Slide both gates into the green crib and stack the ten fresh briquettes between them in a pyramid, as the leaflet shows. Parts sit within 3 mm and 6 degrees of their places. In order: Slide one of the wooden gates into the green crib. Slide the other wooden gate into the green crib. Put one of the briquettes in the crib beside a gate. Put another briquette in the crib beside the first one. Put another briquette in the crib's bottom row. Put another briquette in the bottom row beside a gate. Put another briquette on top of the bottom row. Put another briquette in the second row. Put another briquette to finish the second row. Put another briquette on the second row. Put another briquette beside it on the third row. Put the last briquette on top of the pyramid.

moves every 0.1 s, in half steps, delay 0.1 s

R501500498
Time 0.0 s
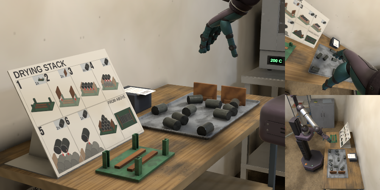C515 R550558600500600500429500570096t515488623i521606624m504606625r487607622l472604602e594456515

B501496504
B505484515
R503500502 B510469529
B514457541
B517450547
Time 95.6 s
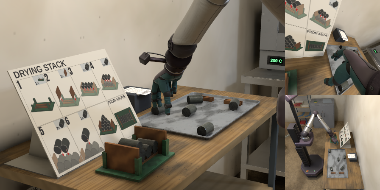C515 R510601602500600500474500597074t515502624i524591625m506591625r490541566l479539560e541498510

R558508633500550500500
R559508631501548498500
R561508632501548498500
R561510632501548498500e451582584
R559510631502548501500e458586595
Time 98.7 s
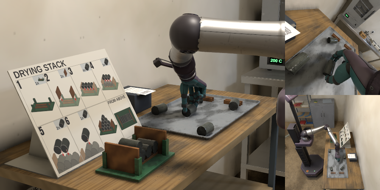C515 R534619660500600500549500587054t515512624i524581625m506581625r490541566l479539560e524540551

Rt500499500i500499500m500498500
Rt500505500i500498500r500500499
Rt500511499i499496500m500496499r500500497l500500497
R503498500t501516498i499494499m500494498l501500497
R503486500r500500497
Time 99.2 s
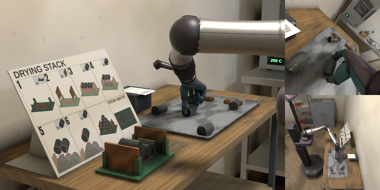C515 R534620660500600500549500587051t515513624i524579626m506579625r490541564l478539558e524540551

R503466500t501515498i500492499m500492498r500500497l501501497
R500434497500494500500
R496408489500484500500r500500497
R486402463500472500500r500500497l500500498e508412455
R477410433500462500500e513404429
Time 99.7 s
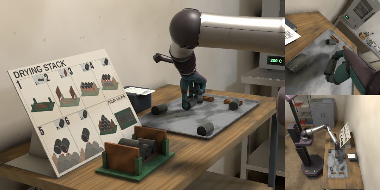C515 R534610659500600500544500590050t515514624i524579625m507579625r490541560l479540554e524530548

R466436404498456499500m499492499r500501497l500500498
R457462387498452499500
R453482376500452500500
R451490372500450500500r500501499l500501499
R451492372500450500500e546418416
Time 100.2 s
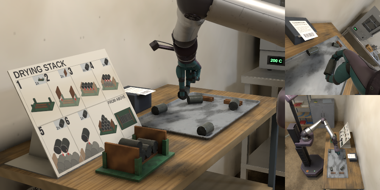C515 R526599639500600500514500599050t515514624i524579625m506579625r490541557l479540552e530510529

R451494372500450500500e551420426
R451494372500452500500e557422435
R451494372500452500500e562420447
R451494372498450499500e566422458
R451494372498450499500
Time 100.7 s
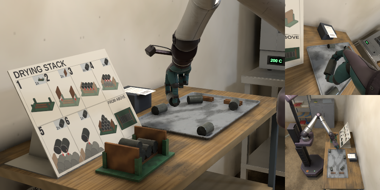C515 R515598613500600501480499598050t515514624i524579625m506579625r490542556l478541551e541494516

R451494372498450499500
R451492372500450500500
R449492371499450502500
R449492371499452502500
R451492372499452502500
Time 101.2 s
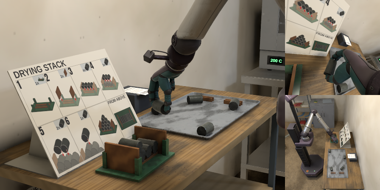C515 R505597587500600500447500585050t515514624i524579625m506579625r490542556l478541551e554481513

R451492372500450500500
R450492373500450500500
R450494376500452500500
R455498386499456502500
R464504400499462502500
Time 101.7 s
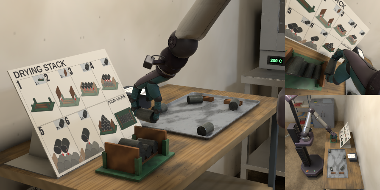C515 R494596562500600501422500563050t515514624i524579625m506579625r490542556l478541551e561476512

R473510425499470502500
R480516448499478502500
R488518470
R497514485
hold
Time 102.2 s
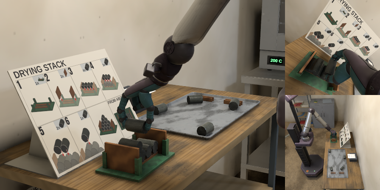C515 R489599549500600501412500548050t515514624i524579625m506579625r490542556l478541551e560475516

hold
hold
R502500501
hold
hold
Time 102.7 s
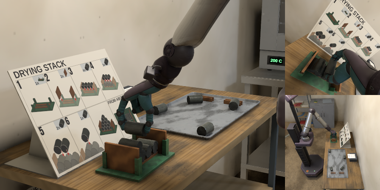C515 R489600548500600500412500548050t515514624i524579625m506579625r490542556l478541551e560475517

hold
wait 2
R504510501500498500500
R504522501498498499500e481506531
R504536501e471512540
R503542500e466516542
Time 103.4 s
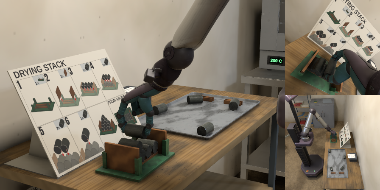C515 R489603548500600500412500547050t515514624i524579625m506579625r490542556l478541551e557476521

R503536500
R503526500
R503514500
hold
hold
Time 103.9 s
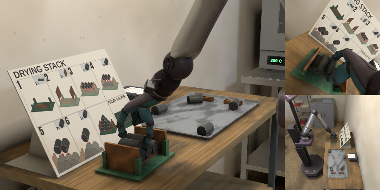C515 R489609548500600500412501547050t515514624i524579625m506579625r490542556l478541551e553478526

hold
R503498502
hold
Rt500508499i499496499m500496499
Rt500499500i500499500m500499500
Rt500498500i500502500m500502500
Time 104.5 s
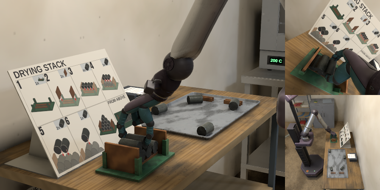C515 R489609548500600500412501547052t515513624i524579625m506579625r490542556l478541551e553478526

Rt500496500i500505500m500505500
Rt500491500i500511500m500511500r500499502l500499502
Rt500491500i500510500m500511500r500499504l501498503
Rm500507500l500499505
Rt500498500r500499506
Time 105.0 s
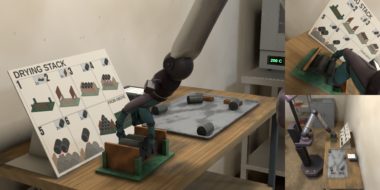C515 R489609548500600500412500547073t515503624i524590625m506591625r490541560l479539554e553478526

Rl500500502
Rr500499505l500500502
Rr500500502
Rr500500502l500500502
R503488500
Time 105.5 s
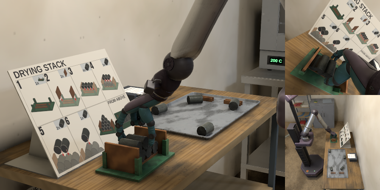C515 R489609548500600500412501547074t515502624i524591625m506591625r491540566l478539558e553478526

R503472500l501500502
R507450511501498498500
R512430527503494500500
R522432553503490500500
R531454580504488498500
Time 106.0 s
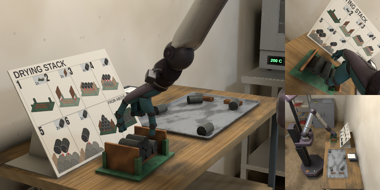C515 R490599552501600501410500545074t515502624i524591625m506591625r491540566l479539560e560473525

R539480602504486498500
R540496613504484498500
R542500618506482499500
R546502623506482499500
R549504628506480499500
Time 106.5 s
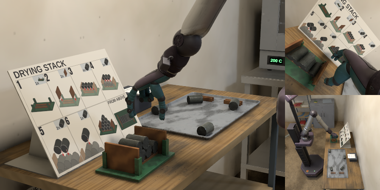C515 R498598574502600504406501534074t515502624i524591625m506591625r491540566l479539560e566469553

R551506635506480499500
R552506638506480499500
R552506641506482499500
R552506641506482499500
R555506640507482501500
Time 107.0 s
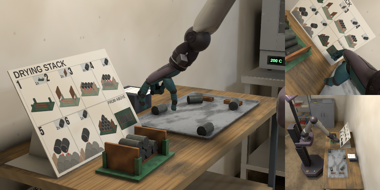C515 R508599601503600509402501521074t515502624i524591625m506591625r491540566l479539560e580473582

R555506640507480501500
R555506640507480501500
R555508640507480501500
R555508640507482501500
R553508639507482501500
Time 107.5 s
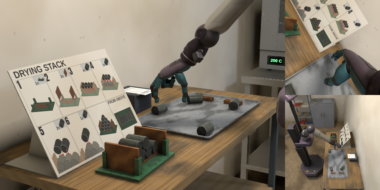C515 R518601629501599514400500507074t515502624i524591625m506591625r491540566l479539560e603486604

R553506639507482501500e592584565
R554508637507482501500
R553508636507480501500
R553508636507480501500
R553508636507480501500
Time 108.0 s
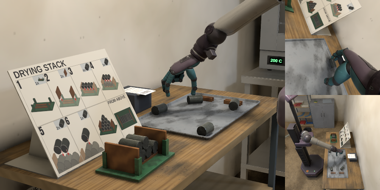C515 R528603658499598518400500493074t515502624i524591625m506591625r491540566l479539560e619503616

R553508636507480501500
R553508633507482501500
R553508633507482501500
R549510625507482501500
R543514610506484502500
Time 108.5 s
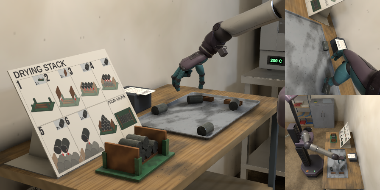C515 R537605686496597522402500479074t515502624i524591625m506591625r491540566l479539560e622522622

R534522586504486501500
R527528560504490501500
R517526534
R509520517
R503510505
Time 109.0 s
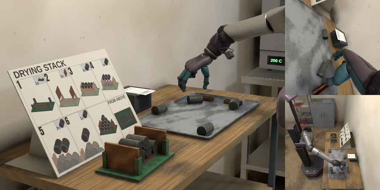C515 R542610698493597524404500473074t515502624i524591625m506591625r491540566l479539560e617534625

hold
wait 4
R500498497
R498496496
hold
hold
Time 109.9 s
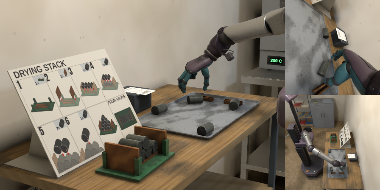C515 R542611699493597524404500473074t515502624i524591625m506591625r491540566l479539560e616535625

hold
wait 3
R504510495t500506500i500494500m500495500
R507522495
R507538495i500494500m500495500
R505548494t500505500i500494500m500495500
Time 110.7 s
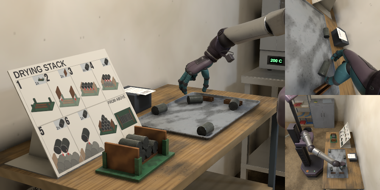C515 R543613698493597524404500473063t515508624i524585625m506586625r491540566l479539560e617536625

R504544495t500505500i500494500m500495500
R501534496t500505500i500495500m500495500
R501518498t500504500i500495500m500495500
Rt500499500i500500501m500495500
Rm500495500
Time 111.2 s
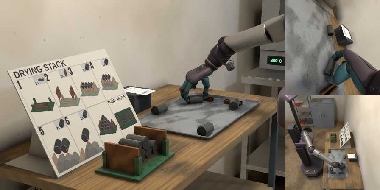C515 R543620698493597524404500473053t515512624i524579625m506579626r491540566l479539560e616540626

Rt500503500i500498500m500499500
Rt501511499i500495499m500498499r499500498l500500498
R501496496t501517499i499493499m500496499r500500497
R501484496i499493499m500494498l500500497
R500464497t501516498i499492499m500492498r500500497
